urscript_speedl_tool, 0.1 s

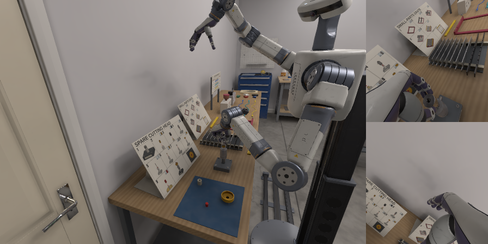R 101 -18 976, 0 100 0, -93 0 37, 96, tips 15 -12 123, 21 106 124, 4 106 125, -13 107 122, -28 104 102. L 199 461 856, 15 98 8, 47 0 -88, 23, tips 15 -27 124, 24 -64 126, 7 -64 125, -10 -42 56, -22 -42 51. Camera 630, -2 37 93, 100 5 0

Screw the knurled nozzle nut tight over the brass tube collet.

speedl(in_tool([0.000, 0.000, 0.000, 0.00, 0.00, 0.00]), a=5) # right
rq_move(0) # right
set_thumb([0.000, 0.000, 0.000]) # right
set_index([0.000, 0.000, 0.000]) # right
set_middle([0.000, 0.000, 0.000]) # right
set_ring([0.000, 0.000, 0.000]) # right
set_little([0.000, 0.000, 0.000]) # right
speedl(in_tool([-0.005, -0.001, 0.028, 0.00, 0.00, 0.00]), a=5) # left
rq_move(234) # left
set_thumb([0.000, 0.000, 0.000]) # left
set_index([0.000, 0.000, 0.000]) # left
set_middle([0.000, 0.000, 0.000]) # left
set_ring([0.000, 0.000, 0.000]) # left
set_little([0.000, 0.000, 0.000]) # left
